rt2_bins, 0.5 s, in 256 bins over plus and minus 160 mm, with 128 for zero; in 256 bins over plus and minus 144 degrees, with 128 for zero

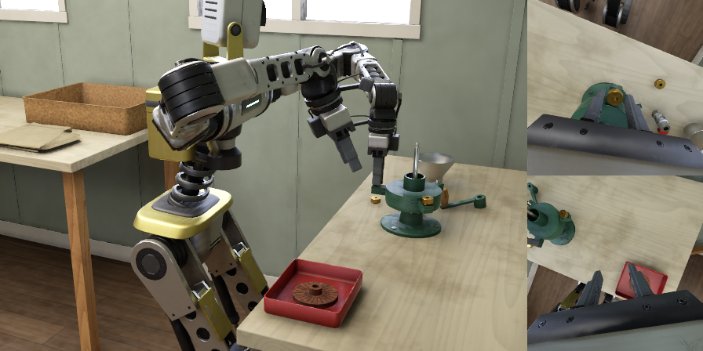R 379 -141 1063, 36 21 -91, 50 -86 0, 46. L 373 202 918, -1 0 -100, -6 100 0, 36. Base. Camera 637 -1287 1425, -34 88 -32, 93 36 0

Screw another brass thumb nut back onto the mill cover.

0 128 128 128 128 128 128 149 129 128 128 128 128 131 223 128 128 128
